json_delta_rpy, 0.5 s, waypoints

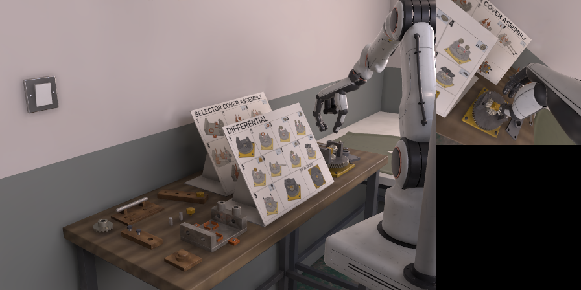R 604 -329 1022, 1 0 -100, 97 23 1, 26, tips 21 43 177, 33 90 178, 9 90 178, -14 57 94, -30 56 85. Base. Camera -458 970 1457, 77 -57 -29, -60 -80 -2

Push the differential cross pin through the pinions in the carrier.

{"arm": {"position": {"x": 2.9, "y": 7.5, "z": 124.2}, "rotation": {"roll": 0.0, "pitch": -0.2, "yaw": 0.0}, "grip": 0.18, "thumb": {"thumb_x": 0.0, "thumb_y": 0.6, "thumb_z": 0.0}, "index": {"index_x": 0.0, "index_y": -1.0, "index_z": 0.0}, "middle": {"middle_x": 0.0, "middle_y": -0.5, "middle_z": 0.0}, "ring": {"ring_x": -0.1, "ring_y": 0.0, "ring_z": -0.5}, "little": {"little_x": -0.4, "little_y": -0.1, "little_z": -0.7}}}
